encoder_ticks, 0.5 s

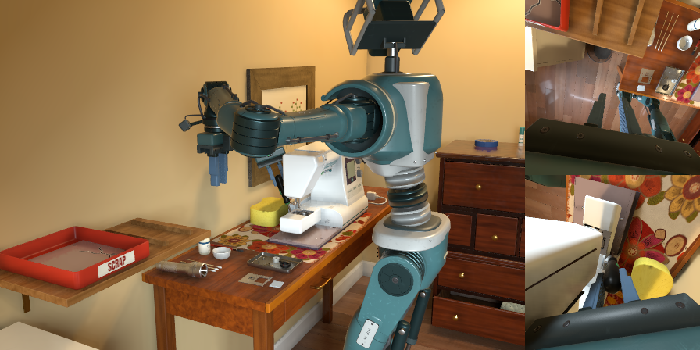R joints 80 36 -92 65 -94 99 90, 516 -300 947, -29 -15 -95, 83 46 -32, 25. L joints 91 77 -79 123 97 -99 46, 359 328 1095, 1 0 -100, 1 -100 0, 24. Torso joints 470. Base. Camera -365 1397 1382, 48 -85 -21, -87 -49 -2
2958,2458,1006,2784,982,3171,3073,25,3081,2926,1150,3442,3146,917,2575,24,470,0,0,2048

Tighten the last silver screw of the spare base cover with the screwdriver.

2961,2459,1001,2784,983,3169,2355,0,3081,2926,1150,3443,3146,917,2575,25,470,0,0,2048
